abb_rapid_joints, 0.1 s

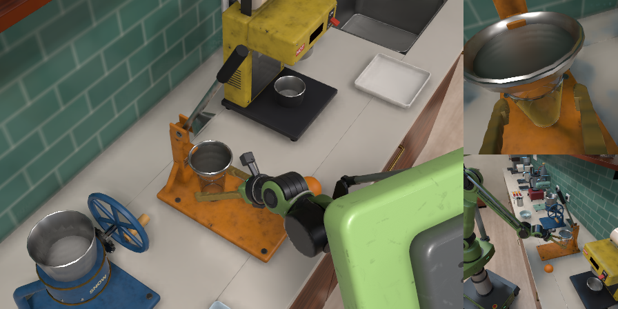R joints -26 22 140 16 36 -20, 737 383 70, 64 50 -58, 61 -79 0, 96. Torso joints 193. Camera -86 476 1140, 64 -10 -76, -17 -99 -1
MoveAbsJ [-25.9,22.5,140.5,16.1,36.4,-20.4], vmax, fine, tool0;
g_MoveTo 96.0;
Set_torso [193.3];

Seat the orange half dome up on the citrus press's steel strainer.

MoveAbsJ [-24.4,18.7,141.1,14.8,37.4,-18.7], vmax, fine, tool0;
